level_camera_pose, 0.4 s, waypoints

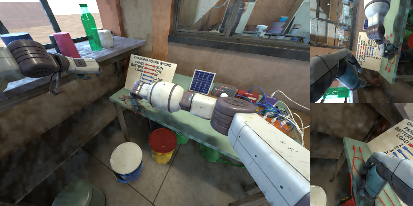R -149 584 629, 0 100 2, -34 -2 94, 9, tips 24 37 133, 26 79 135, 9 54 93. L -321 278 533, -30 69 66, -84 13 -52, 12, tips 22 -35 153, 23 -81 155, 8 -54 93. Base. Camera 583, 0 66 75, 100 0 0
R463646407500600502466498594009t500500500i500500500m500500500 L420569383470569566416513448012t500500500i500500500m500500500 B500500500

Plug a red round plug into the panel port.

R463648407500600502466498594005t500504500i500496500m499500500 L420569383470569566416513448011i500499500
